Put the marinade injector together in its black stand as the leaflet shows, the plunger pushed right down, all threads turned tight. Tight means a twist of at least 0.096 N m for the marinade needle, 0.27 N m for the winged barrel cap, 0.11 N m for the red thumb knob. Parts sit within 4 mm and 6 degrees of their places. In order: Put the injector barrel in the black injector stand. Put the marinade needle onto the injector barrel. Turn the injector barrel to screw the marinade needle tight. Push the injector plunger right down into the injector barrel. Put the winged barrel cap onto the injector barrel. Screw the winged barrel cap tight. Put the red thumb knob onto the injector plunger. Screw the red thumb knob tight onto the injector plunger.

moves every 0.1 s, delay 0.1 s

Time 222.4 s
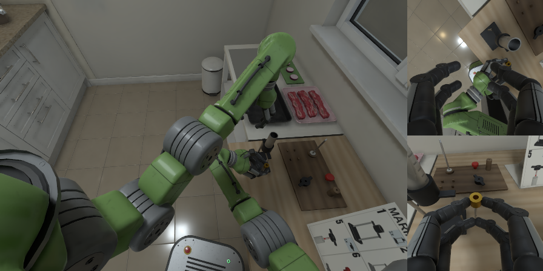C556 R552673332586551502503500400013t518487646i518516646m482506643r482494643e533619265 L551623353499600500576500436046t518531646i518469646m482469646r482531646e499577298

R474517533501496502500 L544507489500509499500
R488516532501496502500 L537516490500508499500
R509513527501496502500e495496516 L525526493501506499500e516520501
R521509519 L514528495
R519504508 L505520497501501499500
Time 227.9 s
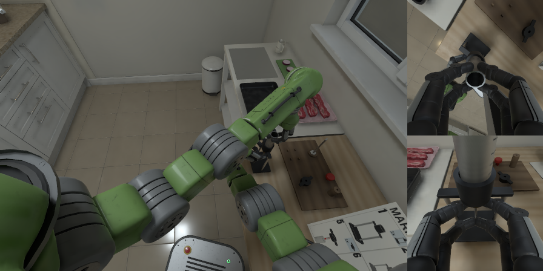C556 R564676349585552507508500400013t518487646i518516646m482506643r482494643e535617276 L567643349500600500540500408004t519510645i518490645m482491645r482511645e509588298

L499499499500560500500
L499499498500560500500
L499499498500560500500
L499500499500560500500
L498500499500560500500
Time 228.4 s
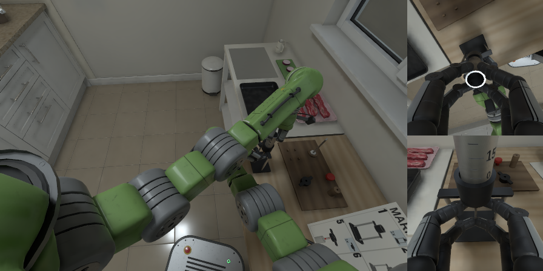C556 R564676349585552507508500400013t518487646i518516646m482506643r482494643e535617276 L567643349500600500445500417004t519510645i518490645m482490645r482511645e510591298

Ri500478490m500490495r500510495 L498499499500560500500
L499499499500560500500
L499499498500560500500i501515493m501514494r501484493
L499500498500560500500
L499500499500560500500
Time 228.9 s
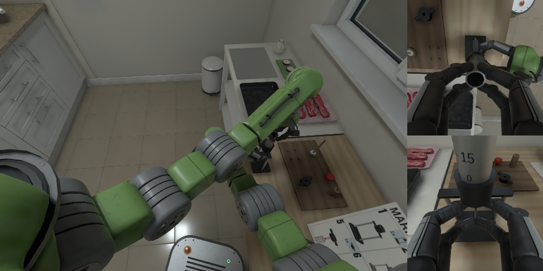C556 R564676349585552507508500400013t518487646i518516646m482506643r482494643e535617276 L567643349500600500401500512004t519510645i518490645m482490645r482511645e510594299

L499499499500560500500
L498499499500560500500
L499499498500560500500
L499499499500560500500
R500498499 L499499499500560500500
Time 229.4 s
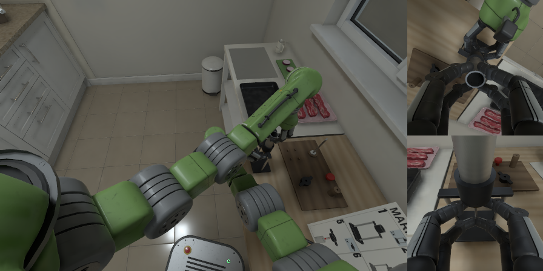C556 R564676349585552507508500400013t518487646i518516646m482506643r482494643e535617276 L567643349500600500476500597004t519510645i518490645m482490645r482511645e510596299

L499499499500560500500
L499499498500561500500
L498499498500560500500
L498499499501560500500
L499500499501560500500
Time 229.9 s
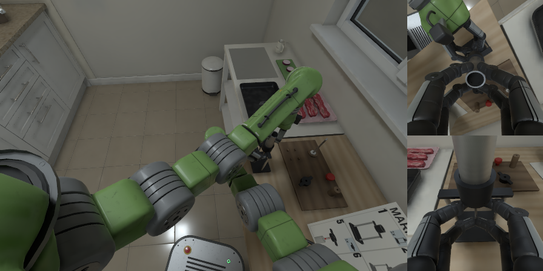C556 R564676349585552507508500400013t518487646i518516646m482506643r482494643e535617276 L567643349500600500576500565004t519510645i518490645m482490645r482511645e510598299

L499500498500560500500
L499499498500556500500
L499499499500536500500
L499499499500514500500
hold
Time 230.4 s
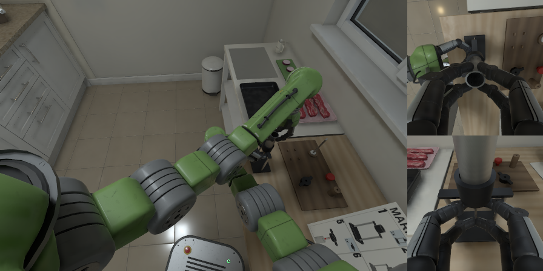C556 R564676349585552507508500400013t518487646i518516646m482506643r482494643e535617276 L567643349500600500600500494004t519510645i518490645m482490645r482511645e511598300

Li501515493m501514494r501484493
Lt499493497i501512495m501511496r501488495
L499499499500499500500t500498499i500504498m500504498r500496498
L499499499500498500500t500501500i500499500m500499500r500501500
L498500498500494500500t500501500i500499500r500501500
L498500498501487500500t500502500i500499500m500498500r500501500
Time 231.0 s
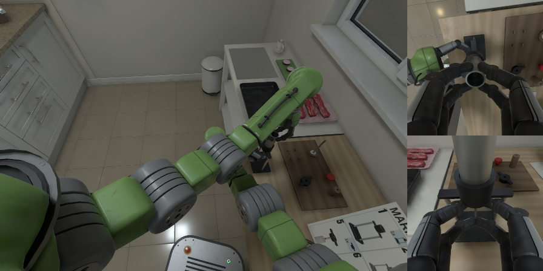C556 R564676349585552507508500400013t518487646i518516646m482506643r482494643e535617276 L567643349500600500600500497007t519512645i518489645m482489645r482512645e511598300

L499499499501469500500t500502500i500498500m500498500r500502500
L499499499500452500500t500503500i500496500m500497500r500504500
L499499498500443500500t500503500m500497500
L499499498500441500500i500497500r500503500
L499499498500441500500r500501500
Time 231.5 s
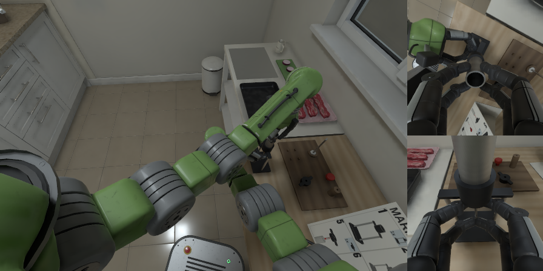C556 R564676349585552507508500400013t518487646i518516646m482506643r482494643e535617276 L567643349500600500576500565015t519516645i518485645m482485645r482516645e511597299

L498499499500442500500t499502501i500498501m500498501r500501501
L499499499500442500500i500498501m500497501r500501501
L499499499500442500500t499502501i500498501m500497501r500502501
L499499499501441500500i500498501e500496500
L499499499500441500500t500502500
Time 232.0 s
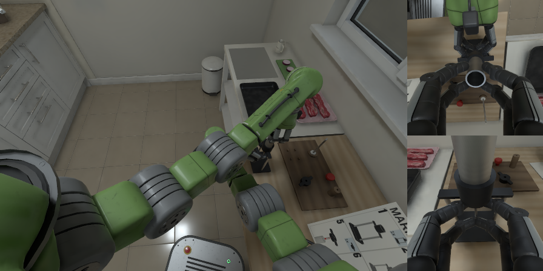C556 R564676349585552507508500400013t518487646i518516646m482506643r482494643e535617276 L567643349500600500469500595020t518518646i518482646m482482646r482518646e510594299

L499499498500441500500m500499500
L499499499500441500500i500499500
L499499499500441500500e498495501
L498499499500442500500
L498499499500442500500
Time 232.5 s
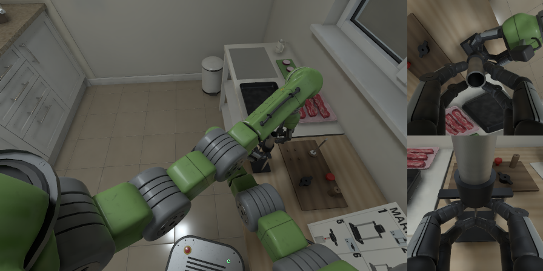C556 R564676349585552507508500400013t518487646i518516646m482506643r482494643e535617276 L567643349500600500404500528023t518520646i518481647m482481646r482519646e510591299

L499499499500441500500
L499499498500441500500
L499499498501442500500e500494500
L499499499501442500500
L499499499500442500500
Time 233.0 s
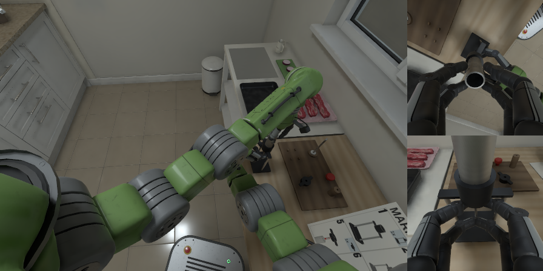C556 R564676349585552507508500400013t518487646i518516646m482506643r482494643e535617276 L567643349500600500438500422023t518520646i518481647m482481646r482519646e509587298

L499499499500441499500
L499499499500441500500e500495501
L499499498500442500500e500499501
L499499498501442500500e501502501
L499499499501442500500e500499501
